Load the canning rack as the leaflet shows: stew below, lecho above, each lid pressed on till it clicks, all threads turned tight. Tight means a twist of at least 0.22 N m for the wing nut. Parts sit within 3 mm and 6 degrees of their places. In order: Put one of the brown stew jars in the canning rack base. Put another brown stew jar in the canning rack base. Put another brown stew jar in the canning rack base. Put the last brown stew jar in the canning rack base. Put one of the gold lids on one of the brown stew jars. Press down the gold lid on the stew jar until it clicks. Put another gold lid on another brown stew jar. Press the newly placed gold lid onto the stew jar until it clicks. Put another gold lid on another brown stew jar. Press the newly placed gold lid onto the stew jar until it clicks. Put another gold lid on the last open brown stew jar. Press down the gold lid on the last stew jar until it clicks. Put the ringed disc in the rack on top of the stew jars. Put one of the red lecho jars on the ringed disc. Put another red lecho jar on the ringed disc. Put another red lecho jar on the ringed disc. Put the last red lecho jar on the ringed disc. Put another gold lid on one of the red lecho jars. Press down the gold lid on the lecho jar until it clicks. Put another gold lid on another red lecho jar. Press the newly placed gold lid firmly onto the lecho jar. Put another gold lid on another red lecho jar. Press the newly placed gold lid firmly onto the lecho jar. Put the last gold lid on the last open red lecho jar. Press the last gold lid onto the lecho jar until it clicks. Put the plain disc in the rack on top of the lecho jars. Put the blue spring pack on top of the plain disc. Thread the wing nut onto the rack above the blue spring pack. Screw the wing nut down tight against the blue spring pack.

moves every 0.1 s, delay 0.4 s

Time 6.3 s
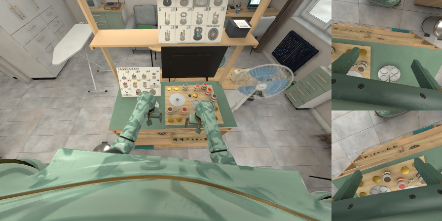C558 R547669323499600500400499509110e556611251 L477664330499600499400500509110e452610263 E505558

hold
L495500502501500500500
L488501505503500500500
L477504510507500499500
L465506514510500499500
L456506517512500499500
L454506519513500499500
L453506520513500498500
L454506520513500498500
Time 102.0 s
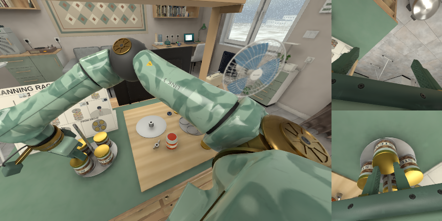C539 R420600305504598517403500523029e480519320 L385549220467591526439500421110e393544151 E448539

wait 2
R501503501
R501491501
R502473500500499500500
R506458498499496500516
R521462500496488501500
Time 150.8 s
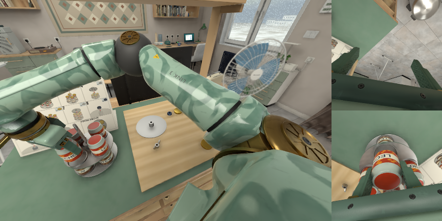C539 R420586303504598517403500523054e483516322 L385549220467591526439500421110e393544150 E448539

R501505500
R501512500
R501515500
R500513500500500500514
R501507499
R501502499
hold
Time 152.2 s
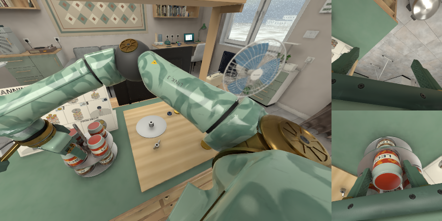C539 R420593303504598517403501523068e482519322 L385549220467591526439500421110e393544150 E448539

R507450506500499500500
R517461519500498500500
R526475531500496499500
R531491539500496499500
R533503542500496500500
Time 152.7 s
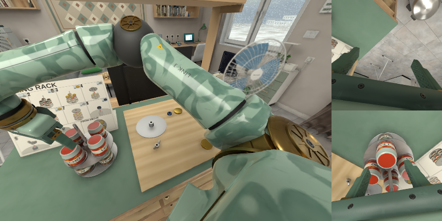C539 R420570303504599517403500523072e487506320 L385549220467591526439500421110e393544150 E448539

R535510542500496500500e537512534
R536513541e537515531
R536515539500499499500e538514526
R536516537e538516523
R538517536
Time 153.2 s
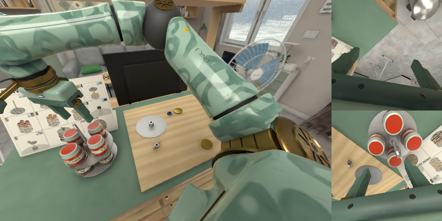C539 R435563321502599517401499516072e505505335 L385549220467591526438500421110e393544150 E448539

R539518535
R539519532501502500500
R540521531501503500500
R540521530500504499500
R541521530500504499500
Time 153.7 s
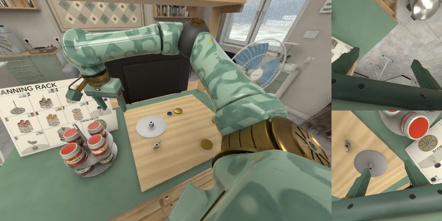C539 R454571341502599517401500514072e526514347 L385549220467591526438500421110e393544150 E448539

R540521530500503499500
R540521530500503500500
R540521530500503500500
R540521530
R540521530501502499500
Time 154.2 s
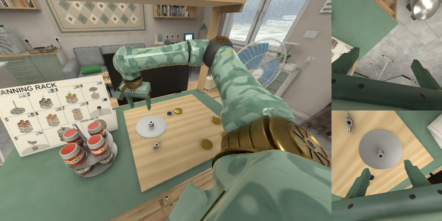C539 R475583358503599517402500519072e548525351 L385549220467591526438500421110e393544150 E448539

R540520530
R540520531500501500500
R540520532
R538519532
R536518532
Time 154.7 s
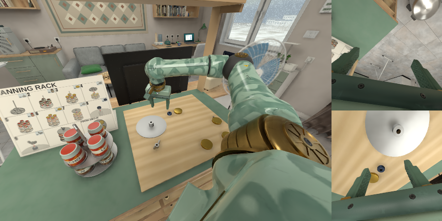C539 R497594375504599517403500524072e566536348 L385549220467591526438500421110e393544150 E448539

R528514527501499500500
R517508518
R508503509
hold
R500500500
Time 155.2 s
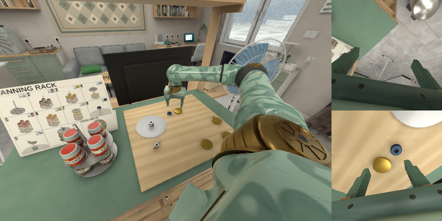C539 R517605392504599516403500524072e576541345 L385549220467591526438500421110e393544150 E448539

hold
R500501500
R501506500
R501513500
R501520501
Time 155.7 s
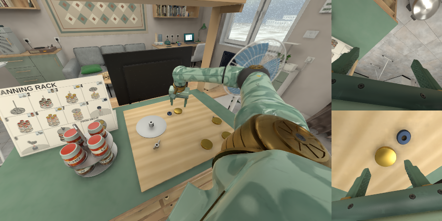C539 R520607396504598517403500523072e576541345 L385549220467591526439500421110e393544150 E448539

R502523501
R501520501
R501515501
R500508500
hold
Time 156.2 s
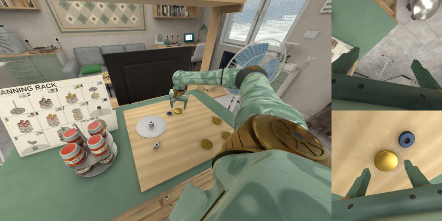C539 R520615396504599517403500523072e575542345 L385549220467591526439500421110e393544150 E448539

hold
R501499500500500500470
hold
hold
hold
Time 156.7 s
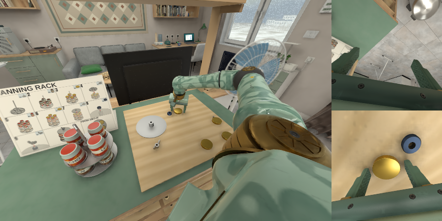C539 R520619396504598517403500523072e574543346 L385549220467591526439500421110e393544150 E448539

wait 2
R500491499
R498482498500499500500
R489475489500496500500
R479472479500493500500
R470471470500490500500e496491503
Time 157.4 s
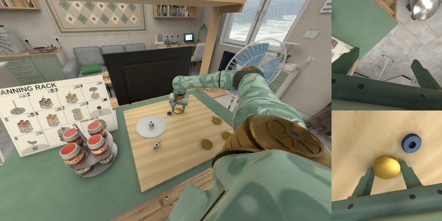C539 R520618396504598517403500523055e574543345 L385549220467591526439500421110e393544150 E448539

R466472465499488500500
R464473464499486500500
R463477463499485499500
R462478462500483500500
R461479461500481500500
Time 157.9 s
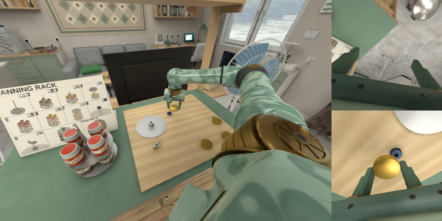C539 R508604385501598518400499509055e574540346 L385549220467591526439500421110e393544150 E448539

R461480461499478500500
R460481461499476500500e472484507
R460483461499475500500e469482506
R461483461500474500500
R461485460500475500500
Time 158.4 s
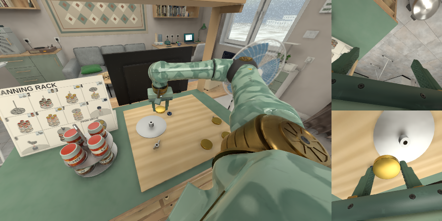C539 R486591363495598517404500471055e563535350 L385549220467591526439500421110e393544150 E448539

R460485460499476501500
R460486460499477501500
R461487461500479501500
R460489459500482500500
R460491459499485500500
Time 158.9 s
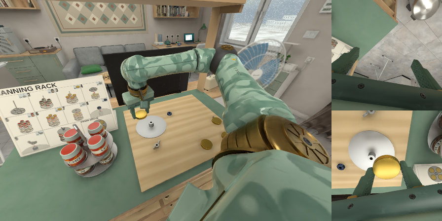C539 R467584343489599513424501435055e544526352 L385549220467591526439500421110e393544150 E448539

R461491460499488501500
R463491462500491501500
R470493469500495501500
R480495479500498501500
R490497490
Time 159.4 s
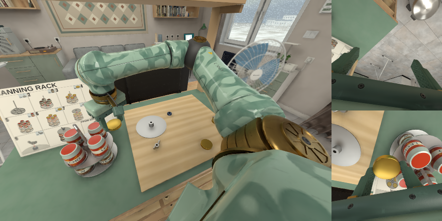C539 R446578322486599509448500414055e520521347 L385549220467591525439500421110e393544150 E448539

hold
hold
hold
hold
R500507500
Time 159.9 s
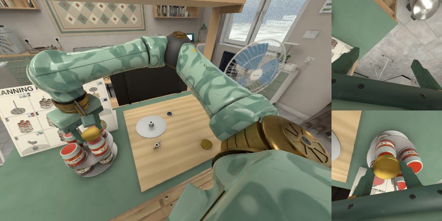C539 R436576312485598508453500412055e508518342 L385549220467591526439500421110e393544150 E448539

R500513501
R500516501
R501515500
R501514499
R501512500500500500510
R501507500
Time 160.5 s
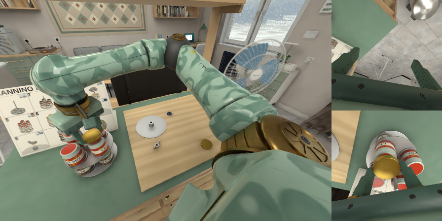C539 R436580312485598508453500412055e508521343 L385549220467591526439500421110e393544150 E448539

hold
hold
hold
R500495500
R500490500
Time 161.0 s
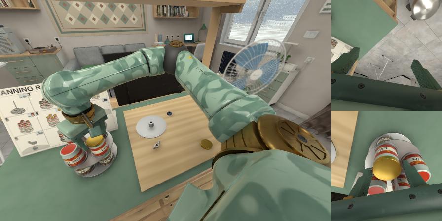C539 R436586312485599508453500412065e507524344 L385549220467591526439500421110e393544150 E448539

R500488499
R501489499
R501493500
hold
hold
R500500500500500500463
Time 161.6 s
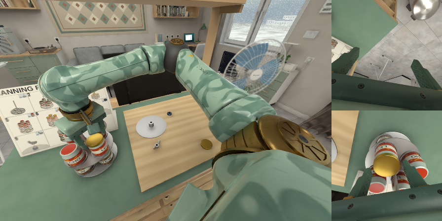C539 R436581312485598508453500412065e508522343 L385549220467591526439500421110e393544150 E448539

hold
hold
hold
hold
R498502501
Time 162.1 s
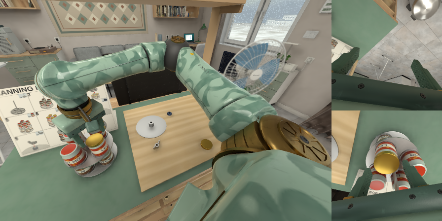C539 R436581312485598508453500412041e508521343 L385549220467591526439500421110e393544150 E448539

R495505503
R496506502
R499506501
R500504500
hold
hold
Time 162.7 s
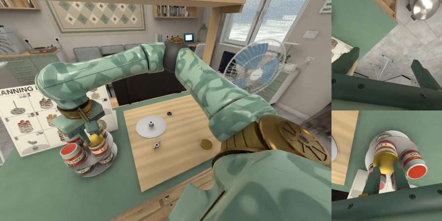C539 R435582313485599508453500412028e507522343 L385549220467591526439500421110e393544150 E448539

R500507500
R501509500
R501511500
R501513500
R500513500
hold
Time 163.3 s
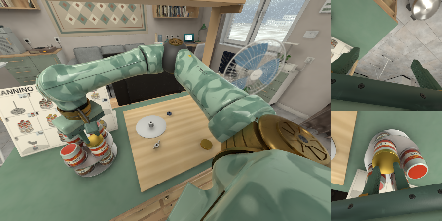C539 R434583313484598508453500412028e506523343 L384549220467591526439500421110e393544151 E448539

hold
R500504500
R501495501
R507486502500496500500
R515480504501491502540
R529486510501483503540
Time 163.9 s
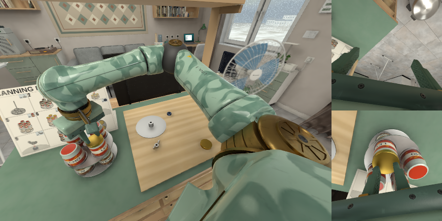C539 R434583313485598508453500412028e506523343 L385549220467591526438500421110e393544151 E448539

R541495516501475503524
R548502517500472502500
R551505515500471502500
R551508514500471502500
R552509513500471501500
